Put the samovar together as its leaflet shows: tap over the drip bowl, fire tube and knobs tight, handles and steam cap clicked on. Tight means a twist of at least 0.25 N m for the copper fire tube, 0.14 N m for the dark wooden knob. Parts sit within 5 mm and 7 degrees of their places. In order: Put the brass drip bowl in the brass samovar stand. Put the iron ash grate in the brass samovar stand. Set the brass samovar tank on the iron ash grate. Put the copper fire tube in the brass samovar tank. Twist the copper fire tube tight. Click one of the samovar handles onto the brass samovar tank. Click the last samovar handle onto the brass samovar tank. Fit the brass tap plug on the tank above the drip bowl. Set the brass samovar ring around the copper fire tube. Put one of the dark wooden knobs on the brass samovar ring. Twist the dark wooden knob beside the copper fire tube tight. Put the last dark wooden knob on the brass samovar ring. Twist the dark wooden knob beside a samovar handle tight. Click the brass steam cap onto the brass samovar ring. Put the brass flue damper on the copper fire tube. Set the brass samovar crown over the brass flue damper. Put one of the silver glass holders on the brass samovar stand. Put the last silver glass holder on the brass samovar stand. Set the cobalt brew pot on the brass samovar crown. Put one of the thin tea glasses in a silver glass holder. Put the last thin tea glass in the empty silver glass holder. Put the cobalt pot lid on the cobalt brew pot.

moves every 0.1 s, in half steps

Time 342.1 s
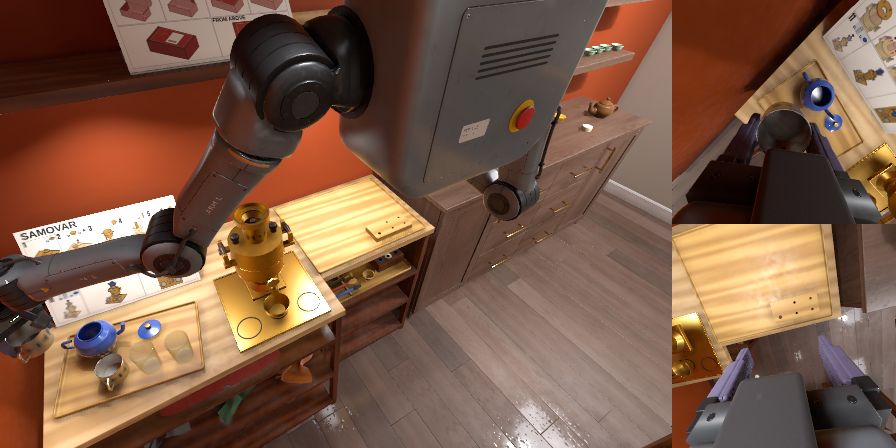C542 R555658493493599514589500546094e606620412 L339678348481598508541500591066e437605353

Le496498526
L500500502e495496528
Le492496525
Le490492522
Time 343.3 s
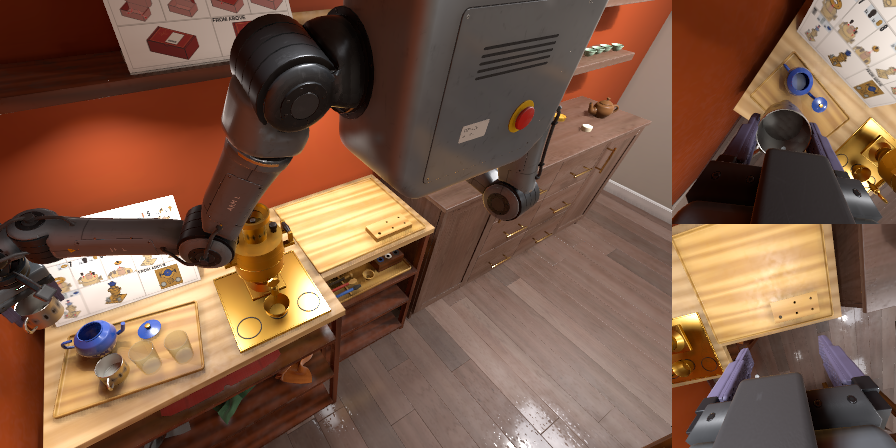C542 R555659493493599514589500546094e607620412 L351660357482598511555501584066e449612364

L589490564500520498500
L589498564500520500500
L589502564500520500500
L589504564502520499500
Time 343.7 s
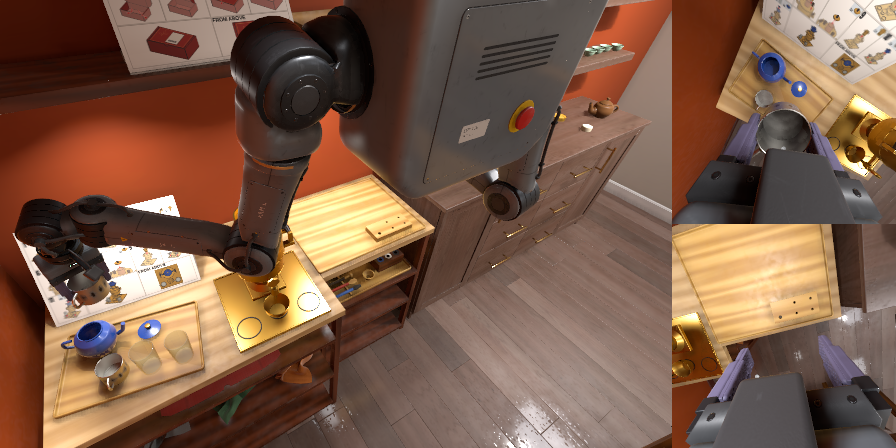C542 R555659493493599514589500546094e607620412 L370658371484598513567501574066e468619365

L590504562502520499500
L590502560500520498500
L593502556500520500500
L594502552500520500500
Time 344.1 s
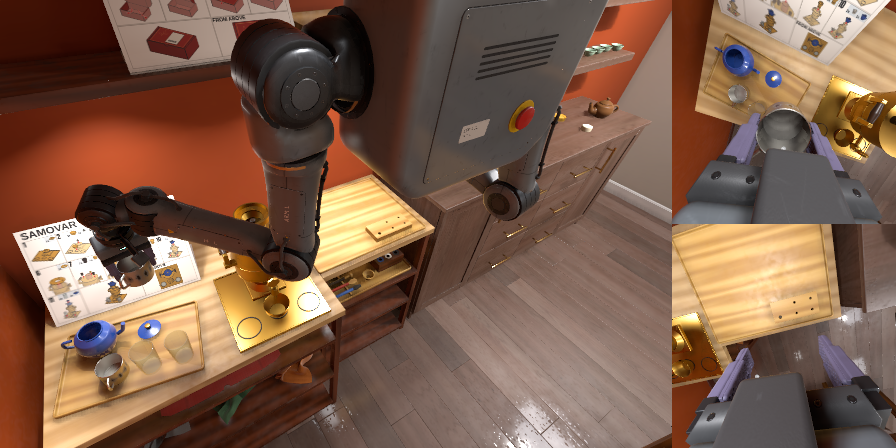C542 R555659493493599514589500546094e607620412 L390659384486598516577500563066e486621365

L597502551500520498500
L595502549500520498500e570494468
L596502547500518500500e566492459
L598502543500518500500e560490449
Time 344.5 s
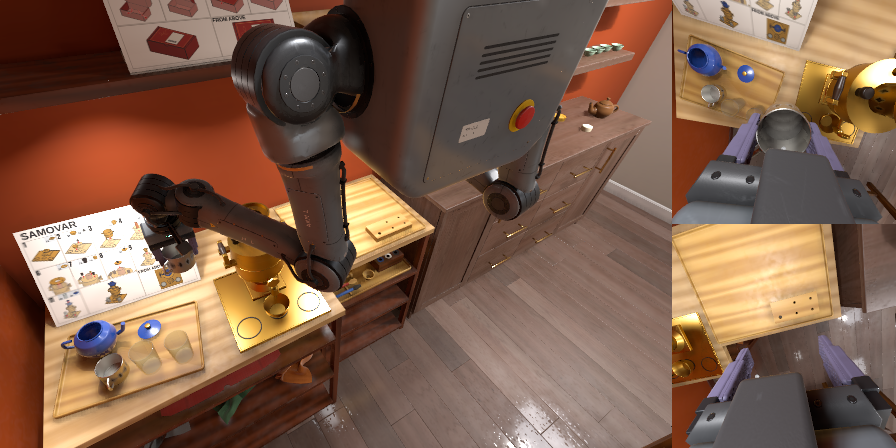C542 R555659493493599514589500546094e606620412 L412659395489598518586501551066e502620357

L601502542500520498500e546488439
L600502537500520498500e541484436
L601502533500520500500e539480435
L603502532500520500500e531478434
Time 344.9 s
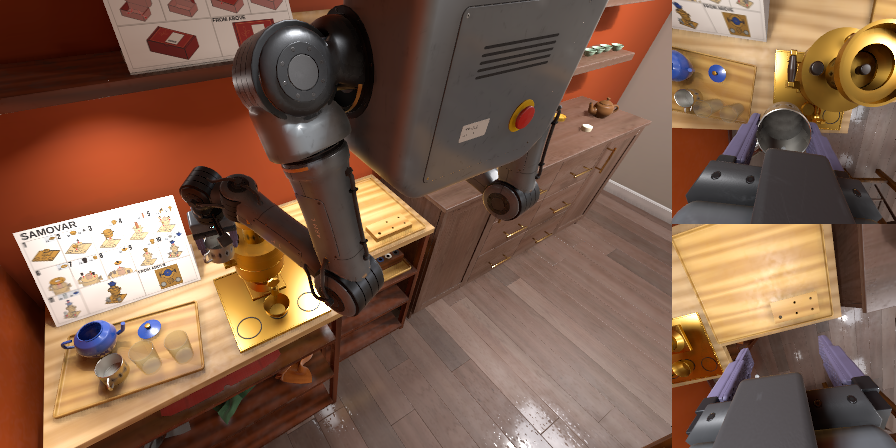C542 R555659493493599514589500546094e606620412 L435659404492598519593501538066e511617342

L604500530500520498500e514478429
L602500530502520499500
L600504527502520500500
L600518527500520500500
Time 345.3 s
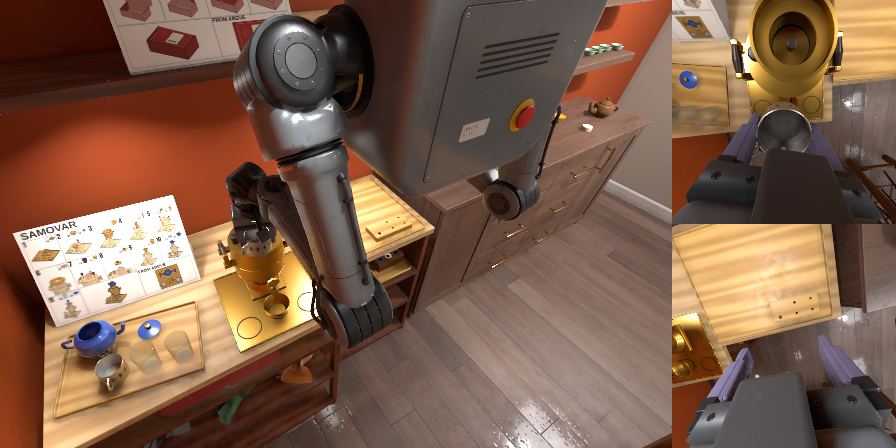C542 R555659493493599514589500546094e606620412 L458660410495598520597500524066e510612325

L593534523500520500500
L581556522500520498500
L570576517500520498500
L554590516500520500500
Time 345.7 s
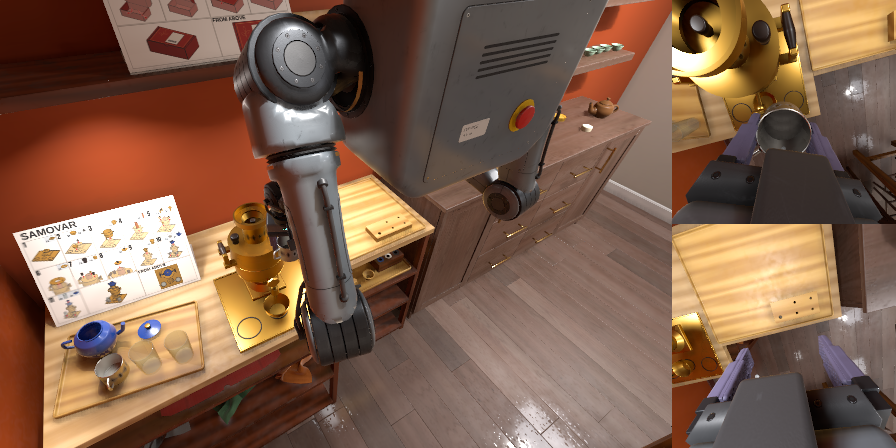C542 R555659493493599514589500546094e606620412 L476672415499598521600500509066e506610319

L539598510500520500500
L527602507500518500500
L523604506500518500500
L514606503501520502500
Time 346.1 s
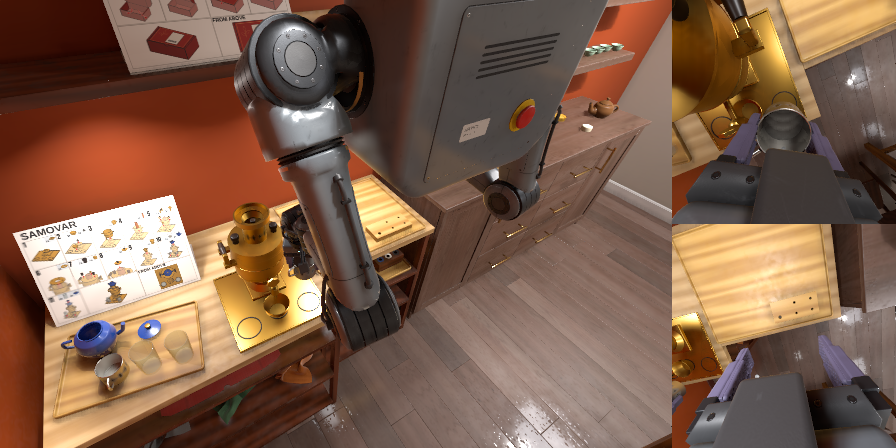C542 R555659493493599514589500546094e607620412 L484694417502598520600500494066e514611326

L510606500502520500500
L506606500500520500500
L502602500500518500500
L498580500500514500500
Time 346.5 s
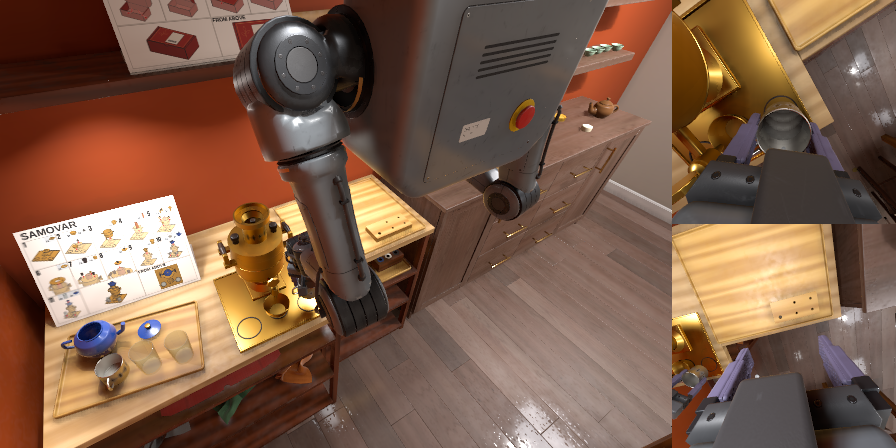C542 R555658493493599514589500546094e607620412 L486718417504598521598500479066e510615334

L499556498500510500500
L498530500500506500500
hold
hold
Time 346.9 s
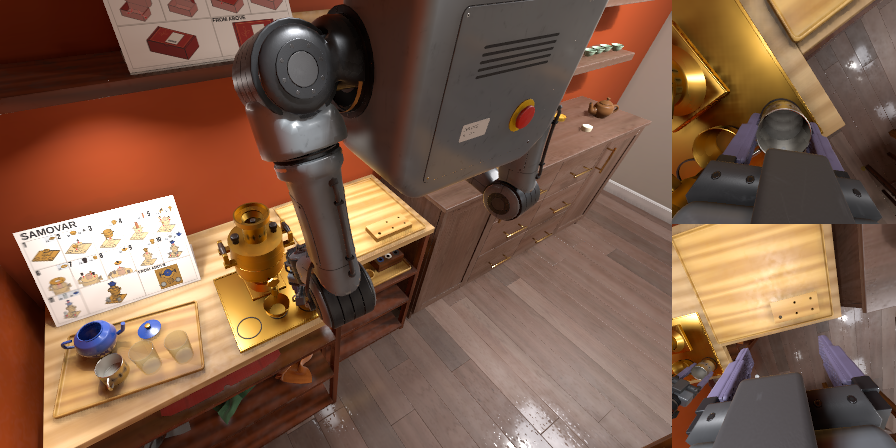C542 R555659493493599514589500546094e606620412 L486726417506598520597500474066e507617338

hold
L500500498
L499504498
L498506500
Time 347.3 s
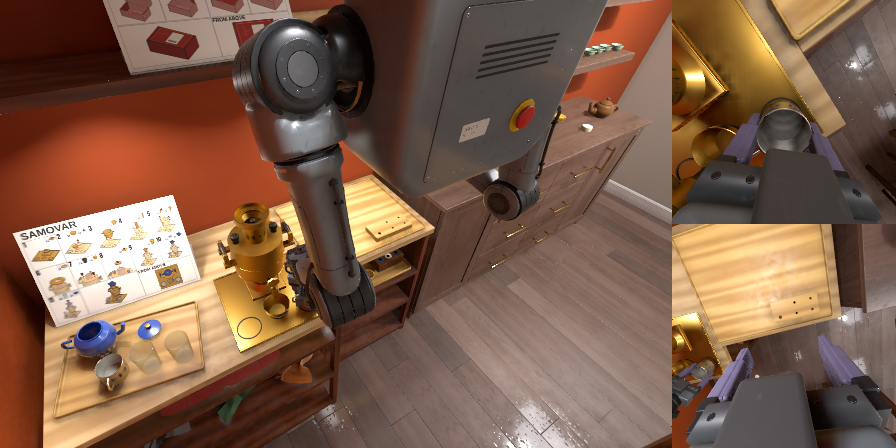C542 R555659493493599514589500546094e606620412 L486726417506598520597500474066e507617338

L496508499
L498508500
L498508500
L500508500
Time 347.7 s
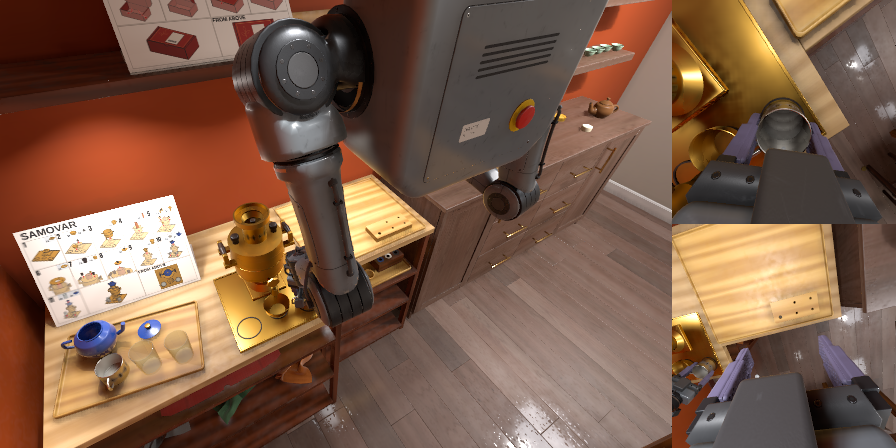C542 R555659493493599514589500546094e606620412 L485728417506598520597500474066e506617339

L500508500
L500508500
L500508502
L500508500
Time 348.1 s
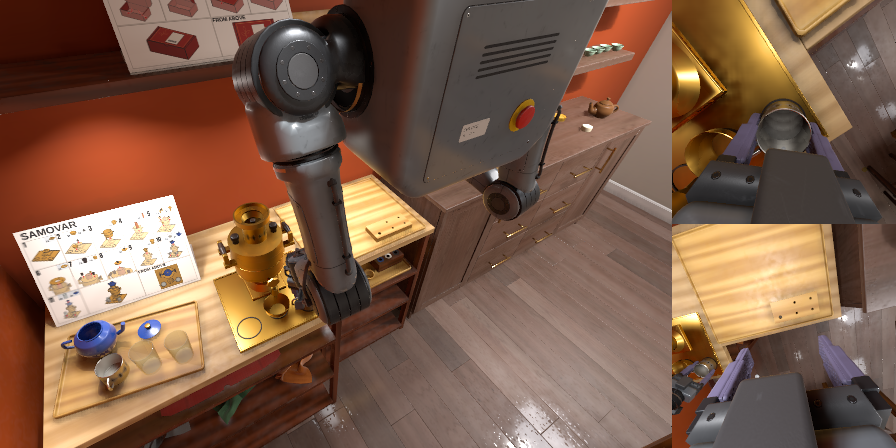C542 R555659493493599514589500546094e606620412 L485730417506598520597500474066e505618340

hold
L500500500
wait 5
L500500500500500500520
L502500500
hold
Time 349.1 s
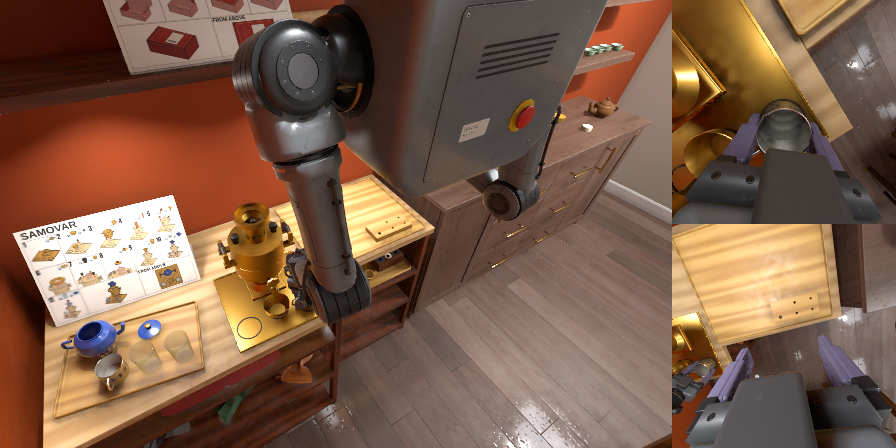C542 R555659493493599514589500546094e606620412 L485730417506598520597500474066e505618341

hold
hold
hold
hold
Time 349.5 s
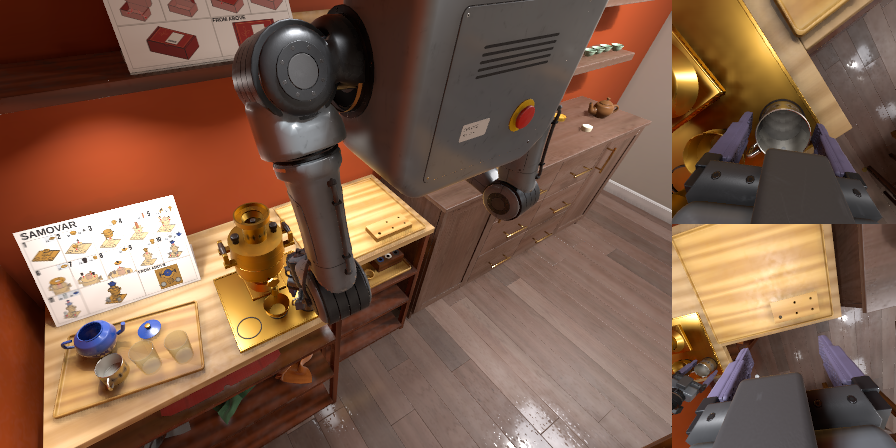C542 R555659493493599514589500546094e606620412 L486730417506598520597500474086e505618341

L500488500
L500470500
L500460498
L498454500
